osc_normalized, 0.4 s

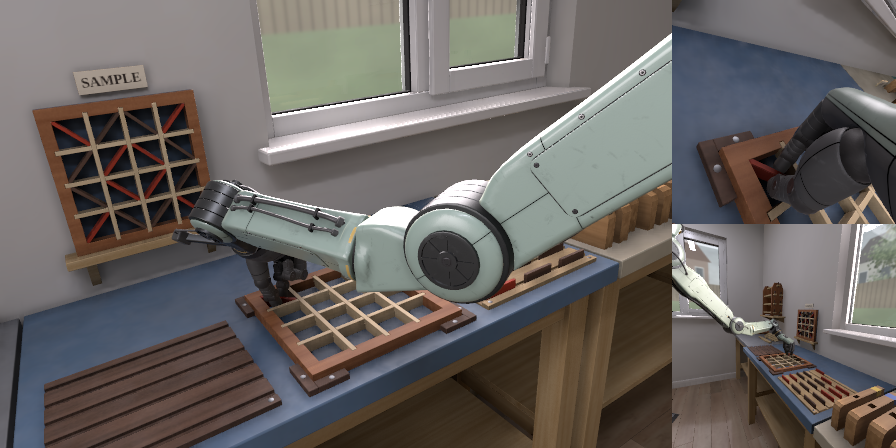R 721 -280 21, 2 -10 -100, -5 -99 9, 0, tips 19 44 149, 22 68 150, 8 55 76, -14 52 68. Base. Camera 319 378 449, 36 -86 -37, -93 -36 -9

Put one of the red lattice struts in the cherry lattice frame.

[0.000, 0.000, 0.035, 0.000, 0.000, 0.000, 0.89, -0.002, -0.034, 0.001, -0.005, 0.036, 0.000, 0.000, -0.002, 0.040, 0.000, -0.008, 0.039, 0.000, 0.000, 0.000]
